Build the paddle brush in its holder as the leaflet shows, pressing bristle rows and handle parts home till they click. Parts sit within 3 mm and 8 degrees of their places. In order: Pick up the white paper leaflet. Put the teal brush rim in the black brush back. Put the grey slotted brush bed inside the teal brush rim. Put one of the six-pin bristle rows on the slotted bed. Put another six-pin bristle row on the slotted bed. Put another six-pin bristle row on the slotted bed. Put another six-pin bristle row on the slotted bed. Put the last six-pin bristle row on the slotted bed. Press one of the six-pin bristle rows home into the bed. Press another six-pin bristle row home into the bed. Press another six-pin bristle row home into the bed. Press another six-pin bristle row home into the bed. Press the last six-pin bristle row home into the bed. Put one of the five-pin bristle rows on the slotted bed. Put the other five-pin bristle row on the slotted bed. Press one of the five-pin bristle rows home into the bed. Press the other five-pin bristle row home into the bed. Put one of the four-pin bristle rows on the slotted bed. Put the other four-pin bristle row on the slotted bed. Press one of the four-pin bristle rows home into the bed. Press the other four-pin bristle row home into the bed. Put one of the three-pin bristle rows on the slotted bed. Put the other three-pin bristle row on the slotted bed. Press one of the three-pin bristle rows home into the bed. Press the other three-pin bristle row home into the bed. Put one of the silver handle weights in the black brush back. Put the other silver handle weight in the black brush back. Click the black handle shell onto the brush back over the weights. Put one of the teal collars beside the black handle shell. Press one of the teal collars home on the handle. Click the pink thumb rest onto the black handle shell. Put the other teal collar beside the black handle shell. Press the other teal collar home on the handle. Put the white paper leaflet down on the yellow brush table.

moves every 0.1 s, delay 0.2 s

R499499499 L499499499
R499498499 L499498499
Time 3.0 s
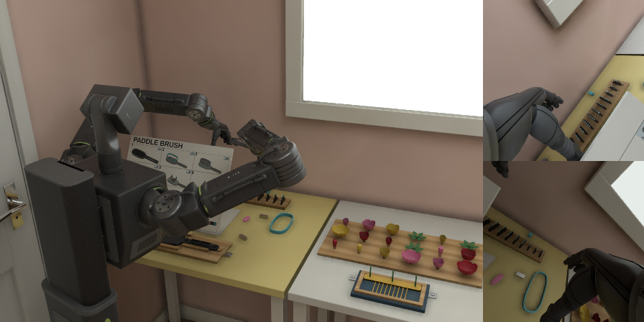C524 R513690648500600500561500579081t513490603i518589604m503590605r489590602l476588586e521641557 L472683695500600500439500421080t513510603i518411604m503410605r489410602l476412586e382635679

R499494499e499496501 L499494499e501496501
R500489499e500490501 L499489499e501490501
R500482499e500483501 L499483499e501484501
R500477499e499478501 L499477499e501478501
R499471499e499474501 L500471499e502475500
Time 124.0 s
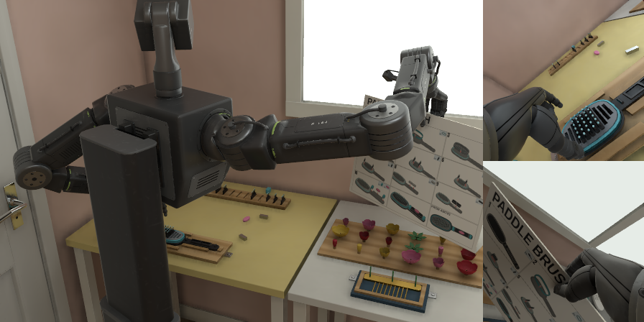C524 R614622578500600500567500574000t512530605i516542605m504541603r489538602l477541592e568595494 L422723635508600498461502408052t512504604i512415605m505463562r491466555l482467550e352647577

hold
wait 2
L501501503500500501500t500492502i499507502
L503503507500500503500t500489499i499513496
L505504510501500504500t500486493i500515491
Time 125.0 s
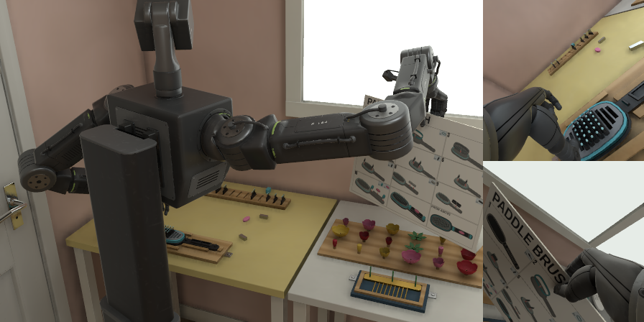C524 R614622578500600500567500574000t512530605i516542605m504541603r489538602l477541592e568595494 L423724638504600499461501408034t513493595i512430594m505463562r491466555l482467550e353650579

L501501504t500498500i500503499m500500499r500500499l500500499
Lt500499499i500499500m500501500r500500501l501500500
Lt500497499i500503499m500500499r501500500
Lt500500499i500500499m500500501r500500501l500500501
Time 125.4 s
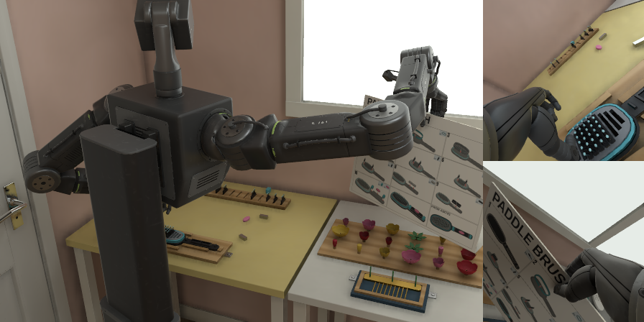C524 R614622578500600500567500574000t512530605i516542605m504541603r489538602l477541592e568595494 L425725641501600500461500408029t513490592i513432592m505463562r491466555l482467549e355653583

Lt500499499i500503499m500499500
Lt500501499i500499500m500500501
hold
hold
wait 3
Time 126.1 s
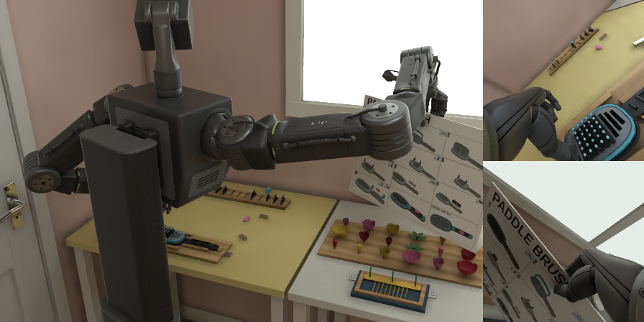C524 R614622578500600500567500574000t512530605i516542605m504541603r489538602l477541592e568595494 L425725641501600500461500408028t513489590i513432591m505463563r491466556l482467550e355653583

hold
L499507500500500501500
L499514499
L499515499
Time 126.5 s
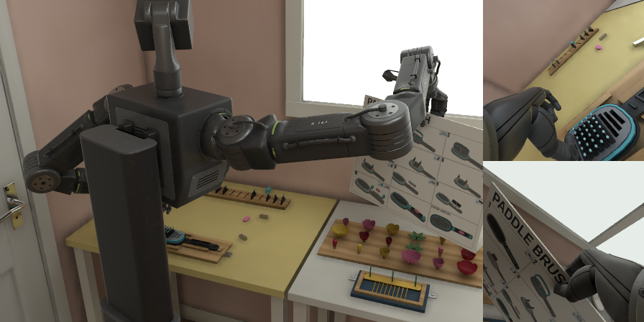C524 R614622578500600500567500574000t512530605i516542605m504541603r489538602l477541592e568595494 L425725641501600500461500408028t513489590i513432591m505463563r491466556l482467550e355653583

L498512499
L499509500
L498508500
L499507500
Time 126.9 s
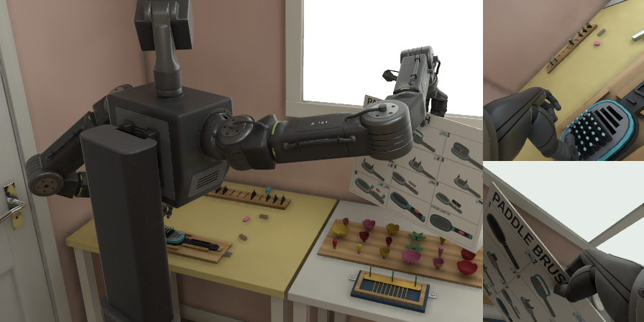C524 R614622578500600500567500574000t512530605i516542605m504541603r489538602l477541592e568595494 L425730641500600500461500408028t513489590i513432591m505463563r491466556l482467550e356655583

L498507499
L498507500
Lt501500500
hold
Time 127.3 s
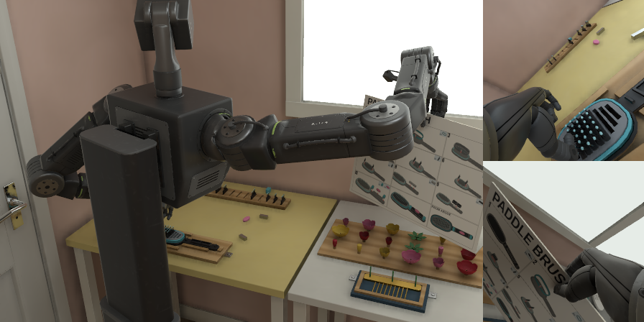C524 R614622577500600500567500574000t512530605i516542605m504541603r489538602l477541592e568595494 L425731640500600499461499408028t512488590i513432591m505463563r491466556l482467550e357656583

hold
L498501500501500500500t501501501
L498496500t501502501
L499494500
